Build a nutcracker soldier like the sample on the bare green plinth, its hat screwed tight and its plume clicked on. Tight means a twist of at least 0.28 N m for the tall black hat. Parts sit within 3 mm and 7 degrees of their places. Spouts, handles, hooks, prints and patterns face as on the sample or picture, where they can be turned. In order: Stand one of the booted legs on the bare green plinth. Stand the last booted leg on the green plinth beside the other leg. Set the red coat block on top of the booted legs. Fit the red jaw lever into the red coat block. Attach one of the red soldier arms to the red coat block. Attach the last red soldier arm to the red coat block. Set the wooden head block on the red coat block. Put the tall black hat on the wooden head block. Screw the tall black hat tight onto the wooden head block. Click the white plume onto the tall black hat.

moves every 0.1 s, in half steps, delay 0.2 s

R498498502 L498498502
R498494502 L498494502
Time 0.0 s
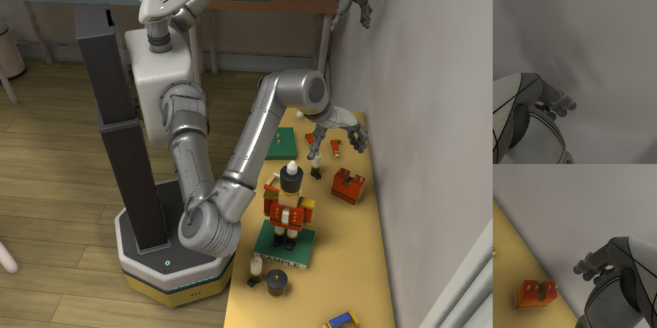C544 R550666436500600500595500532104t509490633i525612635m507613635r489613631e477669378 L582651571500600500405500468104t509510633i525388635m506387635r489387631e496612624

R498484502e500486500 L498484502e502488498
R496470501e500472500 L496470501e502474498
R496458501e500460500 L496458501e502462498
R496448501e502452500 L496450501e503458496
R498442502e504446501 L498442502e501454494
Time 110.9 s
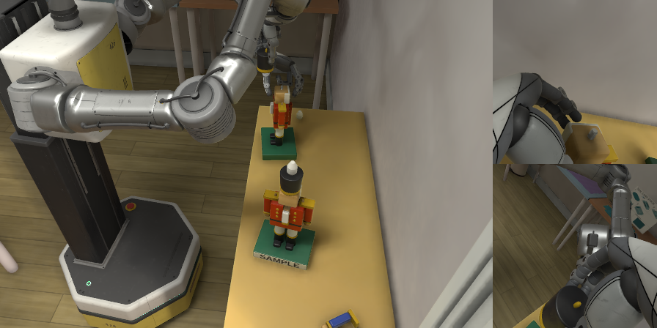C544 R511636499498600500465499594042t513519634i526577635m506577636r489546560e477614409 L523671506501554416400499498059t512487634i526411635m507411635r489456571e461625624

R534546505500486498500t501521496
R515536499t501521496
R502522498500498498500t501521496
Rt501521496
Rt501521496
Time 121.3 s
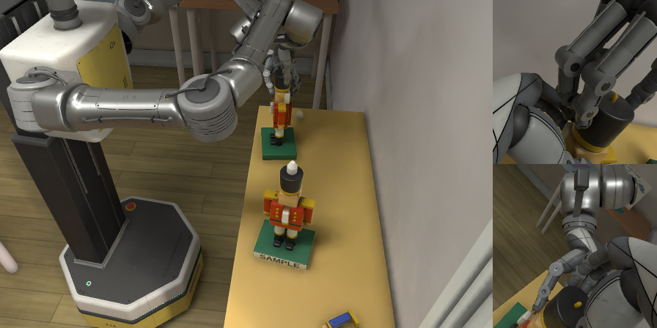C544 R523655504501600500483500599054t513516634i525586636m507585635r489544571e478617413 L523671506503555416400500497037t514476634i526423635m506423635r489454560e461626624

R492496500498450502500i500499500m500498500 Lt503460485
R492498498498484502500t500507499i500498500m500498499r500500499 Lt503460485
Rt501513498i500496499m500496499r500500497 Lt503460485
Rt501515497i500494499m500495498 Lt503460484
R496498499498520500500t501516497i499493499m500493498r500500497 Lt502459484
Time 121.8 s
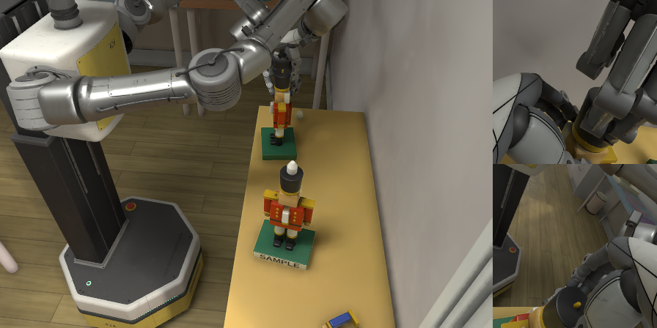C544 R522655504500600501421500561046t513519634i525581636m507581635r489544571e480616435 L523671506503555416400500497037t514476634i526423635m506423635r489454560e461626624

R496498499498564500500t501516497r500500497e500506420 Lt502459484
R496498497500600500500t501515498i499494499r500500497 Lt502460484
R495498495502614500500t501514498m500494499r500500497 Lt502460485
R495498497504614501500t501513498i500495499r500501497e480472390 Lt502460485
R494498501504610501500t501512498m500496499r500501497 Lt502460485
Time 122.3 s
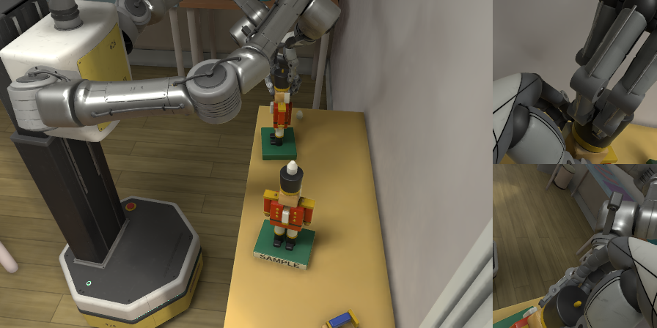C544 R523655504501600499442501581043t514521634i525580635m507580635r489544566e479617421 L523671507502554416400500497037t514476634i526423635m506423635r489454560e461626624

R494498501502606498500t500509499i500497500r500501497 Lt502460485
R496498499502602498500t500508499r500501498 Lt502460484
R496498499502600500500t500508499m500496500r499501499e489462494 Lt502460485
R496500501502606500500t500507499 Lt502460485
R496500501500612498500t500507499m500497499r500500501 Lt502460485
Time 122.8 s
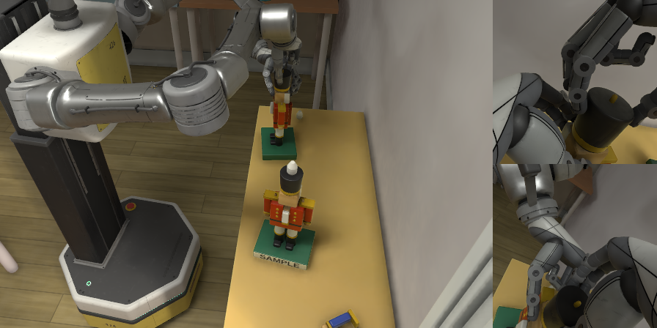C544 R522655504500600499545501589044t514521634i526580636m507581635r489545561e473604402 L523671506502554416400500497037t514476634i526423635m506423635r489454560e461626624

R496498501500614498500t500506499i499497499m500497499 Lt502460485
R498498502500616498500t500505499i499498499r500500502 Lt502460485
R500498500498616498500t500506499i499496499m500496499 L498498498t502460484
R498498500498612500500t500507499r500500501e504476611 Lt502460485
R496498499498596500500t500503500i500499500m500499500r500500499 Lt502460485
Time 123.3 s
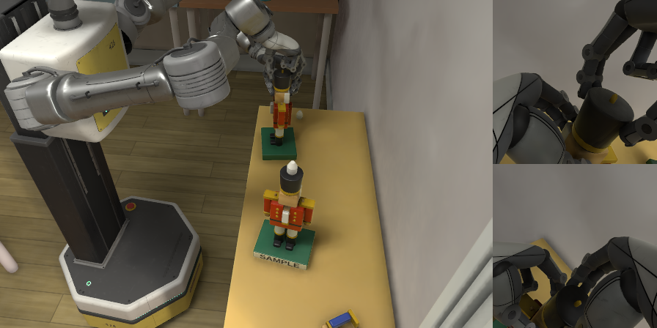C544 R522655504499600501599501511044t514521634i526581635m507581635r489546562e474597413 L523671506503555416400500497037t514476634i526423635m506423635r489454560e461626624

R496496499498568498500t500499500i500501500m500501500 Lt502460485
R496496497498520498500 Lt502460485
R496498497498470500500t500499500i500501500m500501500 Lt502460485
R497500495498428500500t500499500i500501500m500501500 Lt502460485
R496498497500402500500t500497500i500503500m500503500e498516408 Lt502460485
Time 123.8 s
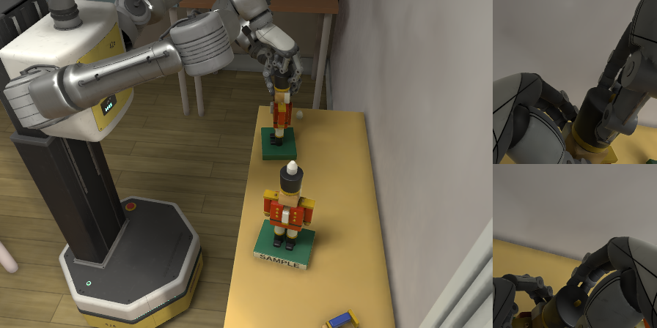C544 R522655504500600501584500445046t513520634i526582635m507582635r489546562e475594431 L523671506502554416400500497037t514476634i526423635m506423635r489454560e461626624

R496498497500390500500t499497500i500503500m500503500 Lt502460485
R496498497502386500500t500497500r500499502 Lt502460485
R496498497502384500500r500498505e492534417 Lt502460485
R496498497502386500500r500499506 Lt502460485
R498496498504392501500r500499506 Lt502460485
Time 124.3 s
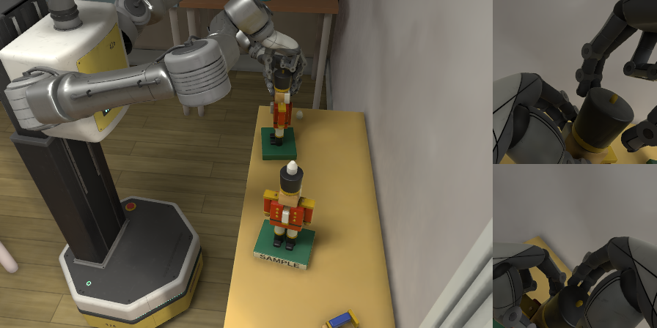C544 R522655504500600499598500518052t513517634i526585635m507586635r489546562e474599410 L523671506503555416400500497037t514476634i526423635m506423635r489454560e461626624

R498498498504396501500r500500504 Lt502460485
R500496500504398501500r500500503e516560511 Lt502460485
R498496500502398500500e527580540 Lt501460485m500518494
R496498499502394502500 Lt501460485
R496498499500390502500 Lt501460485
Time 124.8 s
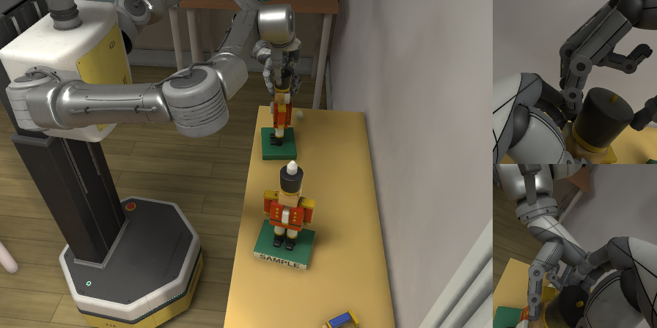C544 R522655504501600499530501595054t513516634i526586635m507586635r489544570e474608402 L523671506503555416400500497037t514476634i526423635m506423635r489454560e461626624

R496498499500386502500t501503500i500497500m500497500 Lt501460485
R494498499500384502500t501505500i500495500m500495500 Lt501460485
R492498500500404502500i500495500m500495500 Lt501460485
R492498500500448502500t500502500i500499500m500499500 Lt501460485
Rt500506499i500499500m500498499r500500499 Lt501460485
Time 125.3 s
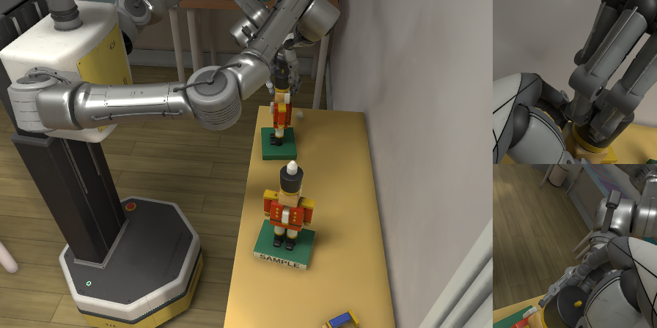C544 R523655503501600500445500583051t513517634i526584635m507584635r489544571e480619426 L523671506503555416400500497037t514476634i526423635m507423635r489454560e461626624

Rt501512498i500496499m500496498r500500497 Lt501460485
Rt501515497i499494499m500494498 Lt501460485
Rt501513498r500500497 Lt501460485
R496496501498526500500t501514498i499495500m499493499r500500497e499496473 Lt501460485
R496498499498570500500t501514498r500500497 Lt501460485
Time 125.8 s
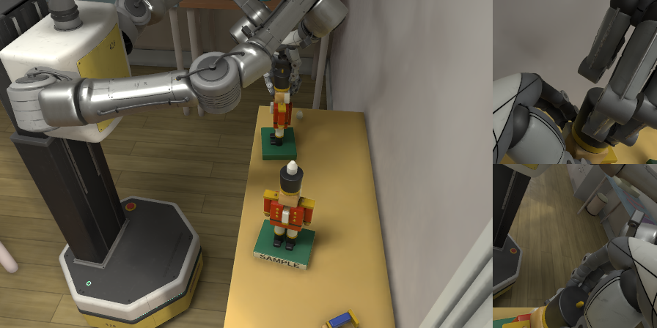C544 R522655503500600501420500561043t514521634i526580635m507581634r489544569e480618435 L523671506503555416400500497037t514476634i526423635m507423635r489454560e461626624

R497498495500602500500t501514498r500501497 Lt501460485
R497498495502614498500t500513498r500501497e485494372 Lt501460485m499519493
R496498497504614499500t500512498i500495499r500501497 Lt501460485
R496498499504612499500t500510498i500496499m500495499r500501497 Lt501460485
R496498499502608498500t500508498i500497499m500496499e477446444 Lt501460485
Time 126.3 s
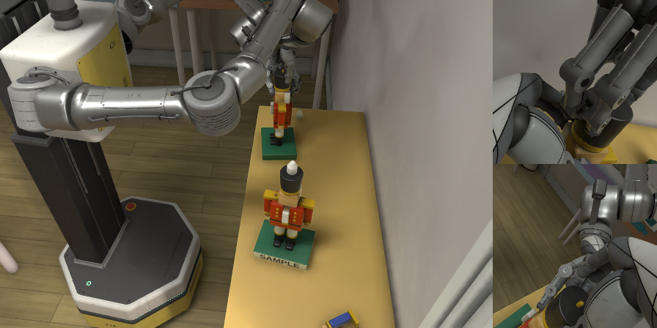C544 R522655504500600499462501593043t514521634i525580635m506581635r489545564e479617414 L523671506503555416400500497037t514476634i526423635m507423635r489454560e461626624

R496498499502606498500t500507499r500501498 Lt501460485
R496498499502606498500t500509499m500494499e493470496 Lt502460485
R496498499502610498500t500513498i499494499m500493498 Lt502460485
R498498500500614498500t500514497m500492498 Lt502460485
R498498500500616498500t500513498 Lt502460485
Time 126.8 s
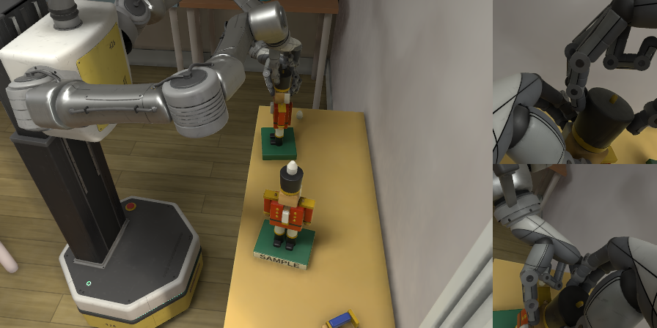C544 R522655504500600499557501582044t514521634i526580635m507581635r489546560e474605401 L523671506502554416400500497037t514476634i526423635m508423635r489454560e461626624

R498498500500616500500t500512498e510470590 Lt502460485
R498498498498616500500t499512498m500493499 Lt502460485
R498496498498608500500t500508499i500496500m500495500 Lt502460485
R496496497498588500500t500502500i500499500m500499500e502488592 Lt502460485
R496498497496556499500t500499500i500501500m500500499e495480564 Lt502460485
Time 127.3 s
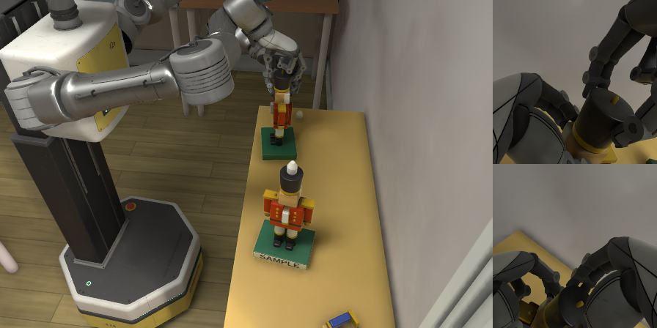C544 R522656504499600501599501484043t514522634i526580635m507581635r489546560e476599419 L523671506502555416400500497037t514476634i526423635m508423635r489454560e461626624

R496498497496506499500m500501500 Lt502460485
R496496497498456500500t500499500i500501500m500501500 Lt502460485
R497496495500418500500i500501500e499508422 Lt502460485
R496498497502396500500t500497500i500503500m500503500 Lt502460485
R496498499502386500500m500502500e494528399 Lt502460485
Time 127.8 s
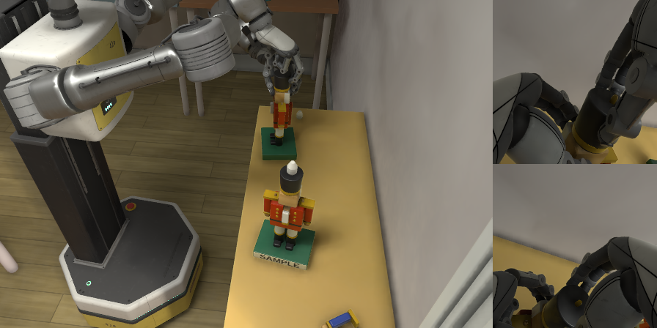C544 R522655504500600500591500457047t513520634i526582635m507583635r489546560e476596428 L523671506503555416400500497037t514476634i526423635m508423635r489454560e461626624

R496498499502384500500t500497500r500499501 Lt502460485
R496496497502384498500r500498505 Lt502460485
R498496498502386498500r500497507 Lt502460485
R498496498502390500500i500501500r500498507 Lt502460485
R500496498504394501500r500500506 Lt502460485
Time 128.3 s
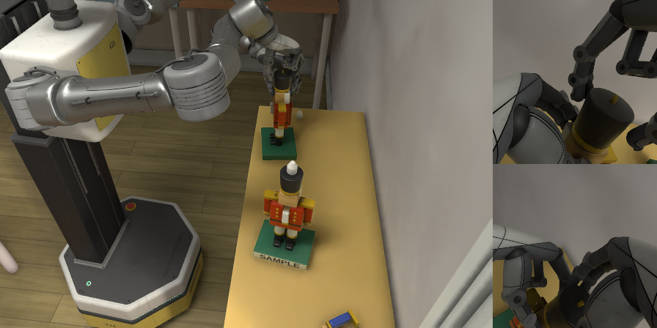C544 R522656504499600499590501544052t513517634i526585635m507585635r489546561e474602405 L523671506503555416400500497037t514476634i526423635m508423635r489454560e461626624

R500496500504396501500e518560522 Lt502460485
R498498500502396500500 Lt502460485m498519493
R496498499500392500500 Lt502460485
R496496499500388502500t500501500i500499500m500499500r500500501 Lt502460485
R496496499500384502500t501505500i500496500m500496500 Lt502460485
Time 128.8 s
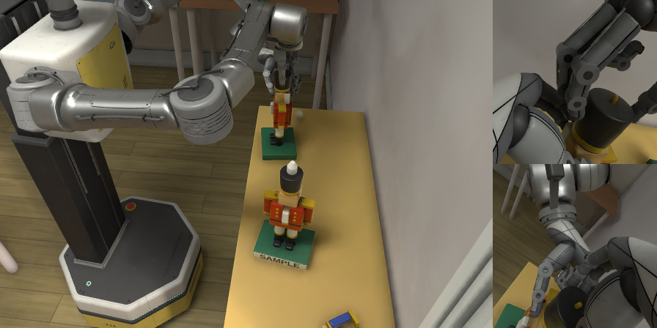C544 R522655504501600499504501600053t513516634i526586635m507585635r489544571e476613406 L523671506503555416400500497037t514476634i526423635m507423635r489454560e461626624

R496498501500386502500i500495500m500495500 Lt502460485
R494498501500422502500t501504500i500495500m500496500 Lt502460485
R492498500500466502500i499500500m500500499r500500499 Lt502460485
Rt500509499i499499500m500498499r500500497 Lt502460485
R495498495t501515497i499496499m500495498 Lt502460485
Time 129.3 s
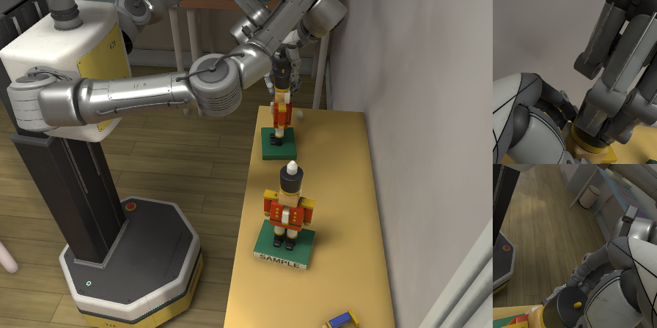C544 R523655504500600501423500563046t513519634i526581635m507581635r489544571e480618434 L523671507503554416400500497037t514476634i526423635m506423635r489454560e461626624

Rt501514497r500500497 Lt502460485
Rt501515497i500494499m500492499r500500497 Lt502460485
R496498499500518500500t501515498r500500497e500496482 Lt502460485
R496498499500560500500t501515498r500501497 Lt502460485
R496498497500596500500t501515498r500501497 Lt502460485
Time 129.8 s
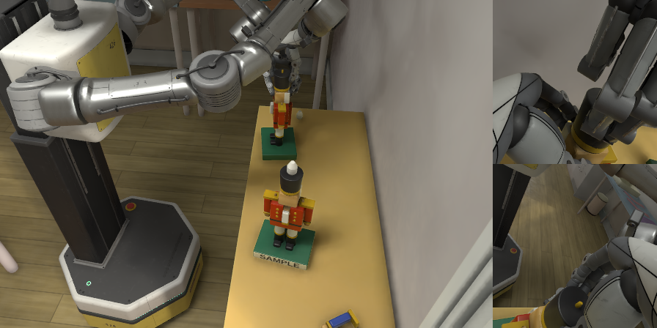C544 R522655504500600500420500561043t514521634i525580635m507581635r489544567e480617436 L523671506503554416400500497037t514476634i526423635m506423635r489454560e461626624

R497498495500612500500t501513498i499496500m499494499r500501497e485492372 Lt502460485
R496498497502614500500t501511498i499497500m499495499r500501497 Lt502460485
R496498499502610498500t500509499i499497500m500496499r500501497 Lt502460485
R496498501502608498500t500507499i500498500r500501498 Lt502460485
R496498499502604498500t500506499m500497499 Lt501460485
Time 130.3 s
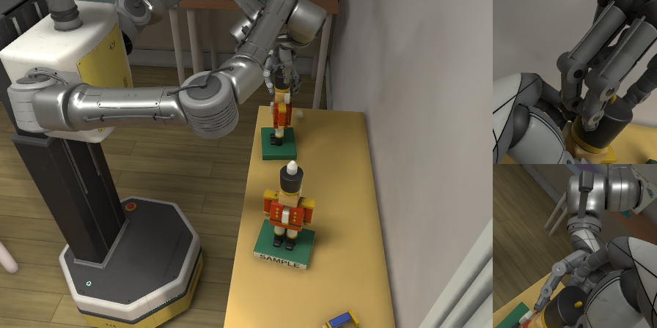C544 R522655504500600498487502599043t514521634i525580635m506581635r489545562e477614410 L523671506503555416400500497037t514476634i526423635m506423635r489454560e461626624

R494498499502604498500t500506499r500500501e490468488 Lt501460485
R496500499502608498500t500506499m500496499 Lt501460485
R498498500502612498500t500506499m500495499r500499502 Lt501460485
R498498502500614498500t500508499i499496499r500500501 Lt501460485
R498498502498616498500t500508499m500494499r500500499 Lt501460485
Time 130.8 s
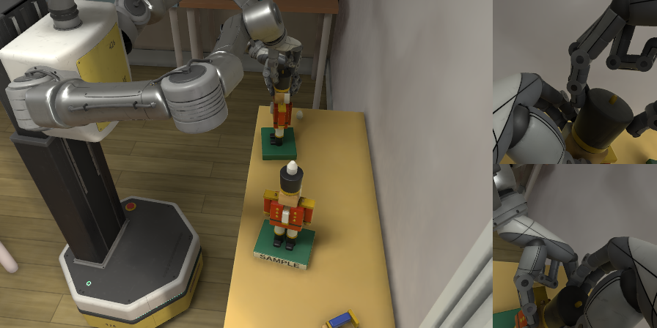C544 R522655504499600499567501574044t514521634i526581636m507582635r489546561e474603402 L523671506502555416400500497037t514476634i526423635m506423635r489454560e461626624

R498498500498616498500t500509499e508470604 Lt501460485
R498498498498612498500t500507499i500497500m500495499 Lt501460485
R496496497498594500500t500503500i500499500m500498500r500500501 Lt501460485
R496496499498568500500t500499500i500501500m500501500 Lt501460485
R496498499498520500500 Lt501460485
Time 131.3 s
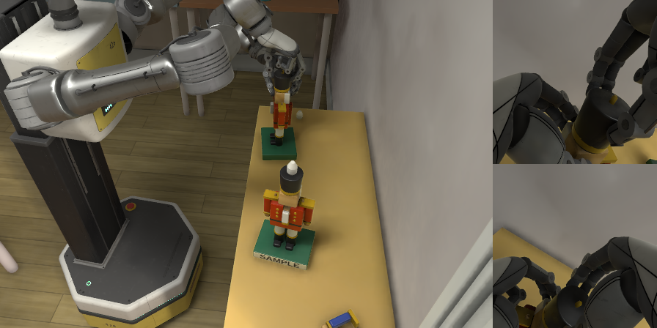C544 R523655504500600501598500480043t514521634i525580635m507581635r489546561e476597424 L523671506502555416400500497037t514476634i526423635m506423635r489454560e461626624

R496498497498470500500t500499500i500501500m500501500e500498480 Lt501460485
R497498495500428500500t500499500m500501500 Lt501460485
R496498497500400500500t500497500i500502500m500503500 Lt501460485
R496498499500388498500t499496500i500504500m500503500e496526401 Lt501460485
R496498499502384498500m500501500 Lt501460485
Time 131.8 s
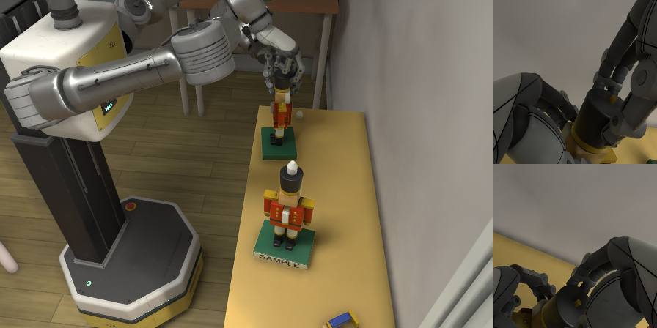C544 R522655504500600500595500468047t513520634i526583635m507583635r489546562e476596425 L523671506503555416400500497037t514476634i526423635m506423635r489454560e461626624

R496498497502384500500i500501500r500498504 Lt501460485
R496498497502386500500r500499506 Lt501460485
R498498498502390500500r500499506 Lt501460485
R498496498504394501500r500499505 Lt501460485
R498496500504396501500 Lt501460485
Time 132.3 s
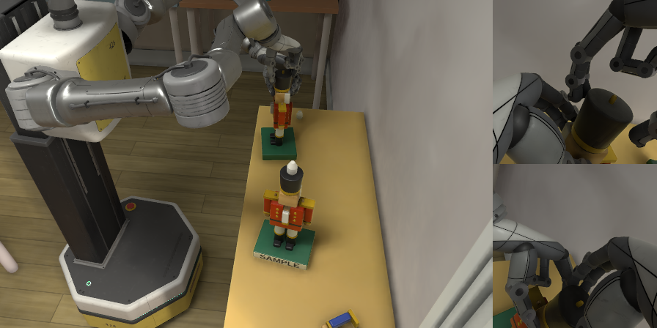C544 R522656504500600498576501565054t513516634i526586635m507585635r489544566e474604403 L523671506503555416400500497037t514476634i526423635m506423635r489454560e461626624

R498496500502396500500 Lt500460485
R498496500502392500500m500501500r500500501 Lt500460485
R496498499502388502500 Lt500460485
R496498501500386502500t501504500i500496500m500496500 Lt500460485
R496498501500384502500t501505500i500495500m500495500e510500651 Lt500460485
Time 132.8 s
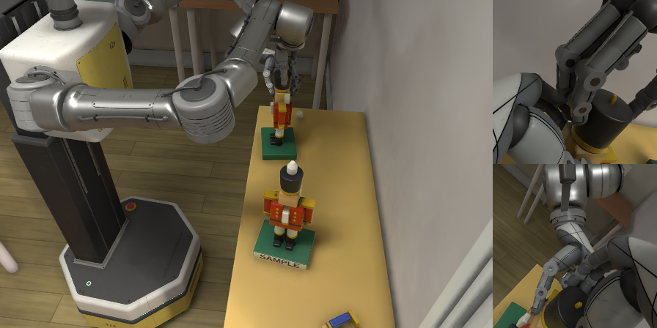C544 R522655504501600499491501600054t513516634i526585635m507585635r489543571e477614408 L523671506503555416400500497037t514476634i526423635m506423635r489454560e461626624

R494498501500408502500t501505500i500495500m500495500 Lt500460485
R492498500500454502500i500499500m500499500 Lt500460485
Rt500508498i499498499m500498499r500500498 Lt500460485
Rt501513497i499496499m500496498r500500497 Lt500460485
Rt501515497i499495499m500495498r500500497 Lt500460485
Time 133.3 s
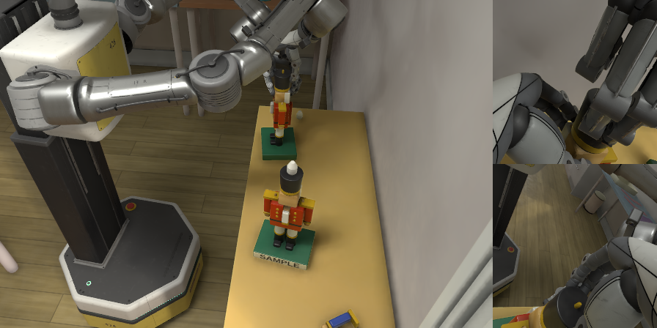C544 R522655504500600501421500561046t513518635i526580636m507581635r489543571e480617435 L523671507503554416400500497037t514476634i526423635m506423635r489454560e461626624

Rt501515498i500494500m500494499r500500497 Lt500460485
R494496499498502500500t501514498i500494499r500500497 Lt500460485
R496496499498538500500t501514498r500500497 Lt500460485
R498498498500582500500t501514498i499495499r500501497e500506398 Lt500460485
R497498495502608500500t501513498m500496499r500501497 Lt500460485
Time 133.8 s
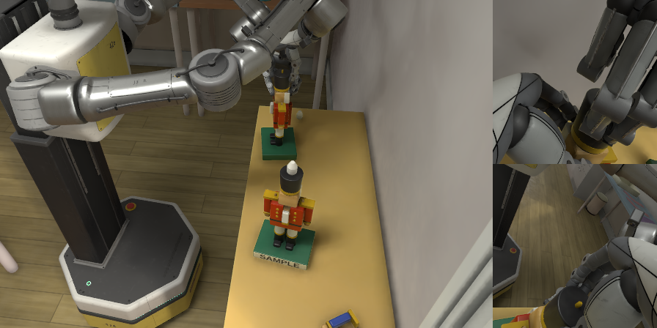C544 R522655504500600500421500561043t514520634i526579635m507580635r489544566e480616435 L523671506503554416400500497037t514476634i526423635m506423635r489454560e461626624

R495498495502614500500t500512498r500501497 Lt500460485
R494498499502612498500t500511499i499496500r500501497e476464399 Lt500460485
R496498501502608498500t500510499r500501498 Lt500460485
R496498499502604498500t500510498r500501499 Lt500460485
R496498499502602498500t500509498m500496499r500501499 Lt500460485
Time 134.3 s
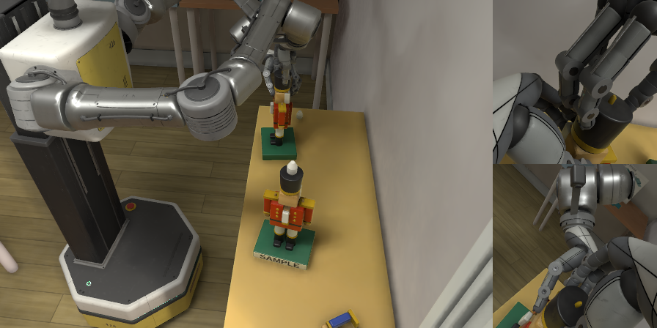C544 R522656504500600499498501600043t514521634i525580635m507580635r489545562e477613407 L523671506503555416400500497037t514476634i526423635m506423635r489454560e461626624

R496498499502602498500t500507499i500497499m500497499r500501500e492468500 Lt499460485
R496498499502608498500t500506499 Lt499460485
R496498499502612498500t500508499i500495499m500496499 Lt499460485
R498498502500614498500t500511498i499494499m500494499 Lt499460485
R498498502498616500500t500513498i499493499m500493499e509468598 Lt499460485
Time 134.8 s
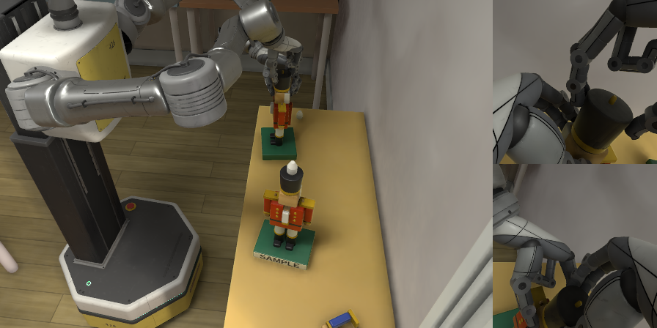C544 R522656504499600500580501560044t514521634i526581635m507581635r489546561e473601403 L523671506502554416400500497037t514476634i526423635m506423635r489454560e461626624

R498496500498616500500t500514498i499492499m500492499 Lt499460485
R496496499498608498500t500508499i500495499m500495499 Lt499460485
R496496497498586498500t500501500i500499500m500499500e500488590 Lt499460485
R496498497498550500500t500499500i500501500m500501500 Lt499460485
R496496499498500500500 Lt499460485
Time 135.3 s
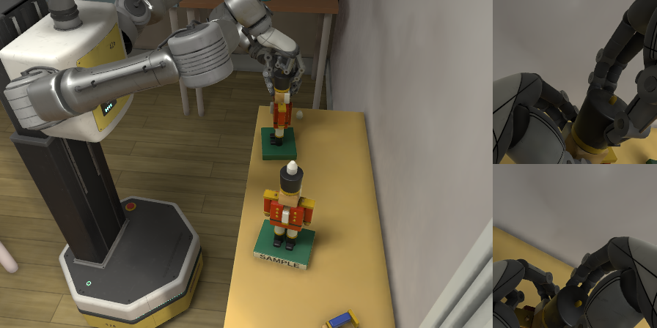C544 R522656504500600501593501464043t514521634i526580635m507581635r489547561e475595426 L523671506502554416400500497037t514476634i526423635m506423635r489454560e461626624

R496498499498452500500t500499500i499501500m500501500 Lt499460485
R496498497500414500500i500501500m500501500 Lt499460485
R496498497500394500500t499496500i500503500m500504500e500524402 Lt499460485
R496498497502388500500i500503500 Lt499460485
R496498497502386500500e492532409 Lt499460485
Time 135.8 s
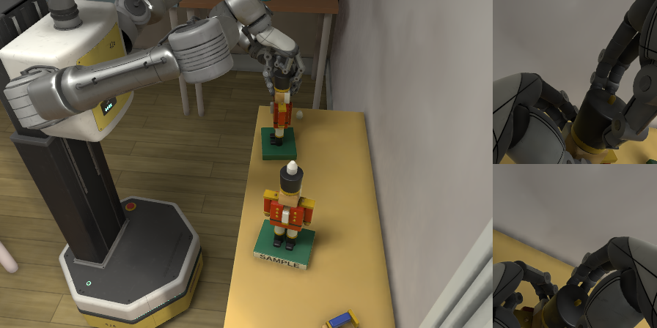C544 R522656504500600500594500466047t513520634i526582635m507583635r489547561e475595423 L523671506503555416400500497037t514476634i526423635m506423635r489454560e461626624

R496498497502384500500m500500499r500499503 Lt499460485
R496496497502386500500m500499500r500499506 Lt499460485
R498496498504394501500r500499506 Lt499460485
R500496500504398501500r500499506 Lt499460485
R500496500502398498500r500498504e522576521 Lt499460485
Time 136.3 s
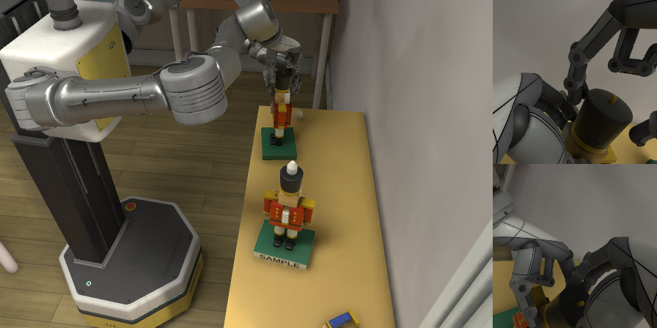C544 R522656504500600498571501571054t513516634i526585635m507586635r489546564e473601403 L523671506503555416400500497037t514476634i526423635m506423635r489454560e461626624

R498498500502396500500r500498503 Lt499460485
R496500497502392502500r500499502 Lt498460485m500518493
R496498499500388502500t500501500i500499500m500499500 Lt498460485
R496498501500386502500t501505500i500495500m500495500 Lt498460485
R494498501500388502500m500495500 Lt498460485
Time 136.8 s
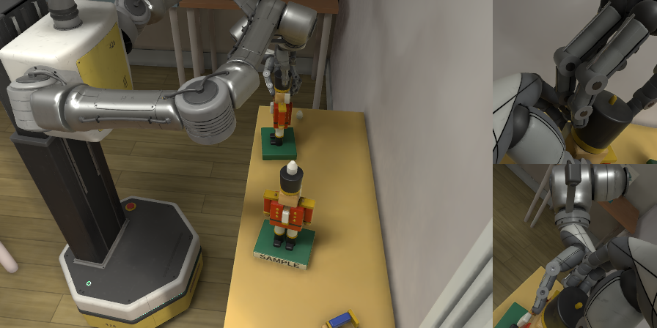C544 R522656504501600500485500599053t513516634i526586635m507585635r489543571e478616410 L523671506503555416400500497037t514476634i526423635m506423635r489454560e461626624

R492498500500420502500t501505500i500496500m500496500 Lt498460485
Ri499500500m500500499 Lt498460485
Rt501509499i499498500m500498499r500501497 Lt498460485m499518494
Rt501515497i499496499m500495498r500500497 Lt498460485
Rt501514497r500500497 Lt498460485
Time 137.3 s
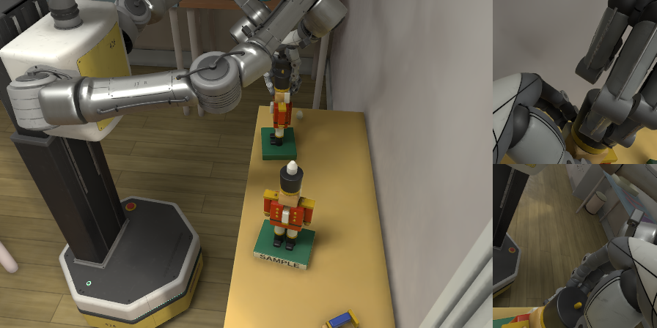C544 R522656504500600501421500561046t513518634i526581635m507581635r489543571e480618435 L523671507503554416400500497037t514476634i526423635m507423635r489454560e461626624

R496498501500502500500t501516497i500494499m499492499r500500497 Lt498460485
R496498499500536500500t501515498r500500497e504500460 Lt498460485
R496498497500580500500t501515498r500501497 Lt498460485
R495498495500608500500t501515497r500501497 Lt498460485
R495498495502614500500t501512498i499496499m501495498r500501497e484488380 Lt498460485
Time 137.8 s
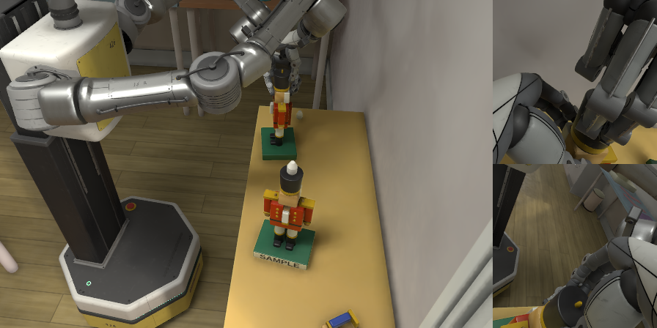C544 R522656504501600500427501568043t514520634i526579635m506580635r489544566e480618432 L523671507502554416400500497037t514476634i526423635m507423635r489454560e461626624

R496498499504612501500t500510499i499497500m501496499r500501497 Lt498460485
R496498501504608499500t500509499 Lt498460485
R496498501502606498500t500509499r500501498 Lt498460485
R494498499502606498500t500508499r500501499 Lt498460485
R496498501502606498500t500507499i500497499m499497499e495472503 Lt498460485
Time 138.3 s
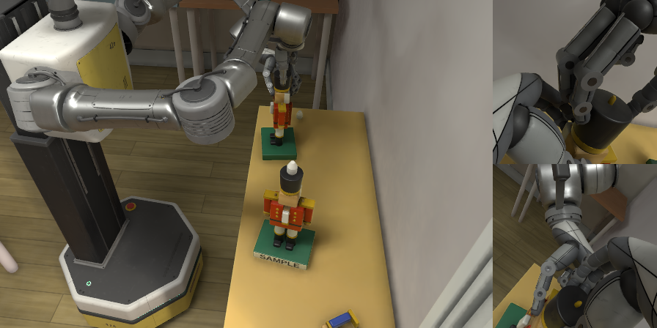C544 R522656504500600499516501599043t514521634i526580635m507580635r489545562e476612404 L523671506502555416400500497037t514476634i526423635m507423635r489454560e461626624

R498498502502610498500t500505499i500499499r500500501 Lt498460485
R498498500502614498500t500505499r500499502 Lt498460485
R498496500500616498500t500506499m500494499r500499503 Lt498460485
R498496500498616498500t500510499i499495500m500492498r500500501e510468600 Lt498460485
R498498498498616500500t500513498i499494500m500490498r500501499 Lt498460485
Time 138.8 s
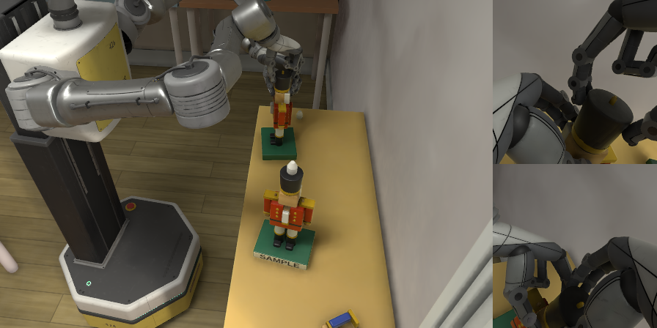C544 R522656504499600501591501541044t514521634i526580635m507582635r489546562e474603406 L523671506502555416400500497037t514476634i526423635m507423635r489454560e461626624

R498498498498606500500t500507499i499497500m500495499r500500499 Lt498460485
R496498497496584499500t500501500i500500499m499500500r500499500e499486587 Lt498460485m499519493
R496496497496546499500t500499500i500501499m500501500e493478554 Lt498460485
R496496497498496500500t500499500m500501500 Lt498460485
R496498497500448500500t500499500i500501500m500501500 Lt498460485
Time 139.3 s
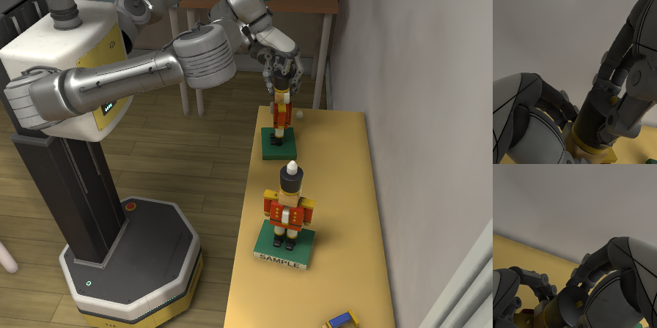C544 R522656504500600501587501451044t514521634i526581635m507582636r489545562e476597429 L523671506502555416400500498037t514476634i526423635m507423635r489454560e461626624

R496498497500412500500t500498500i500501500m500502500e500510420 Lt498460485
R496498497500394500500t499497500i500503500m500503500 Lt498460485
R496498499500386500500 Lt498460485
R496498499502384500500t500498500i500501500r500500502e492534411 Lt498460485
R496498497502384500500i500501501r500499505 Lt498460485
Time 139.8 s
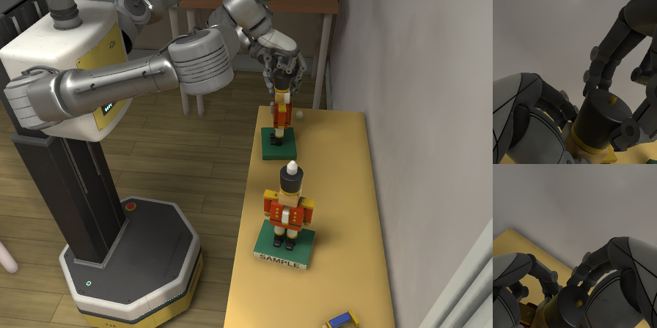C544 R522656504500600500600500497050t513518634i526583635m507585636r489545562e475597417 L523671506503555416400500497037t514476634i526423635m507423635r489454560e461626624

R498496498502388498500t500499500r500499506 Lt498460485
R498496498504394499500r500499506 Lt498460485
R500496498504398501500 Lt498460485
R500498498502398500500e520564524 Lt498460485
R498498500502396500500 Lt498460485
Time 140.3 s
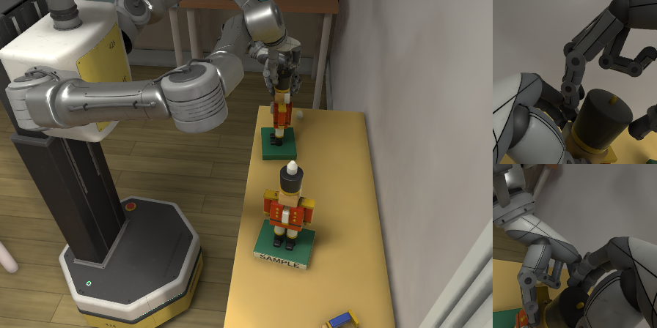C544 R522656504500600499555501584054t513516634i526586636m507586636r489544569e473604401 L523671506503555416400500497037t514476634i526423635m507423635r489454560e461626624

R496498499500392502500r500500501 Lt498460485
R496496501500388502500t500502500i500498500m500498500 Lt498460485
R496498501500384502500t501505500i500495500m500494500 Lt498460485
R494498499500388502500i500494500 Lt498460485
R492498500500426502500t500501500i499499500m500499500 Lt498460485
